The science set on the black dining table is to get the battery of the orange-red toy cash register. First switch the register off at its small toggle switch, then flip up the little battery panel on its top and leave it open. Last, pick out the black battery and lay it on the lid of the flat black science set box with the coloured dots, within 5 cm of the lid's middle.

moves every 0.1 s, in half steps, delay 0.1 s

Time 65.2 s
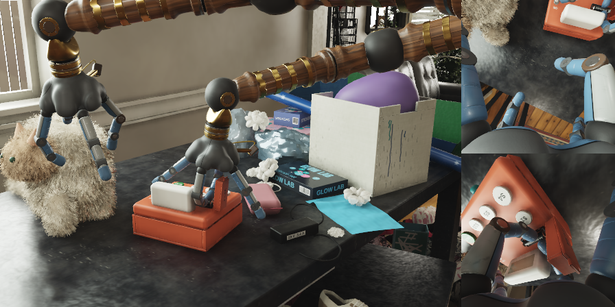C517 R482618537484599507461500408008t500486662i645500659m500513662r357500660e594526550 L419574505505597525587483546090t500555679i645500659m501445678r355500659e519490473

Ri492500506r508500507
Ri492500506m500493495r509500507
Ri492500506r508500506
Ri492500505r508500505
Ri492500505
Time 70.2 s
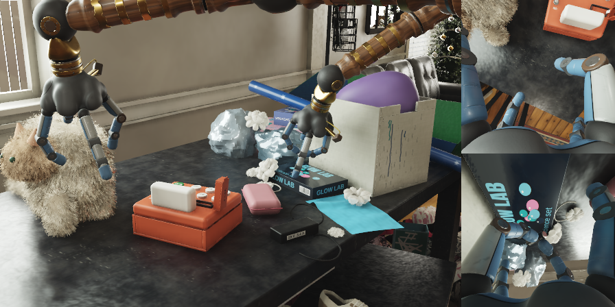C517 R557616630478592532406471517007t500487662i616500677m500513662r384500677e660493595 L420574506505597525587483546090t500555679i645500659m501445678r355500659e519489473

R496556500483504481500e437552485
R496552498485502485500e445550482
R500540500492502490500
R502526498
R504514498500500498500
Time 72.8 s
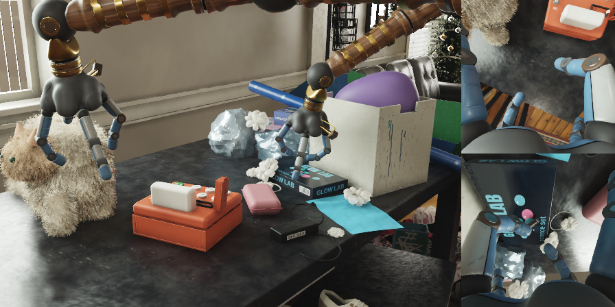C517 R555613622481594528405475519050t500465666i643500660m500535667r356500660e656489594 L420574506505597525587483546090t500555679i645500659m501445678r355500659e518489473

R499474442515496519500i502500498m500509510r498500498e524476503
R500482458509498514500i501500499m500504504e514488501
R501492480t500496503e504494500
R500498492500500502500t500499500
hold
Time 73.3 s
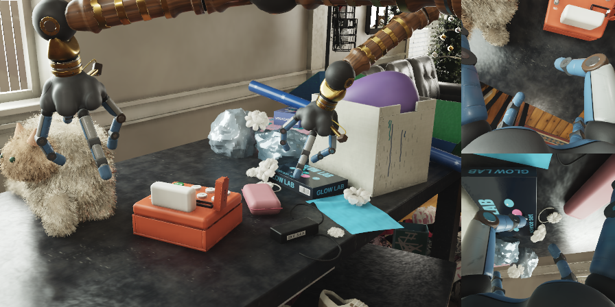C517 R555608613471589535408464515070t500455678i646500658m500545677r355500658e661486595 L419574506505597525587483546090t500555679i645500659m501445678r355500659e518490472

hold
hold
hold
hold
hold
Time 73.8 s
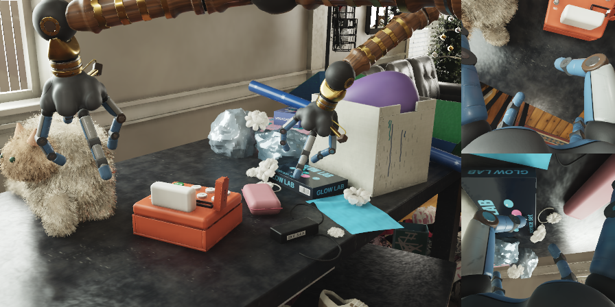C517 R555608613470589535408463515069t500455677i646500658m500545677r354500658e661486595 L420574506505597525587483546090t500555679i645500659m501445678r355500659e519490473

hold
hold
hold
hold
hold
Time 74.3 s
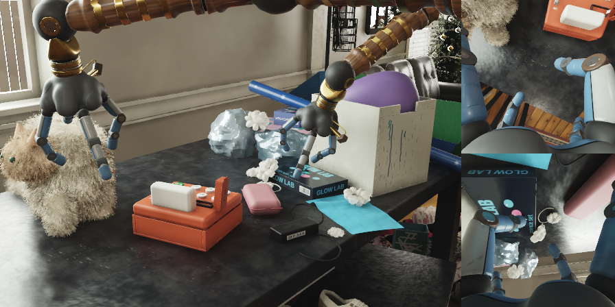C517 R555608613470589535408464515069t500455677i646500658m500545677r354500658e661486595 L420574506505597525587483546090t500555679i645500659m501445678r355500659e519490473

done
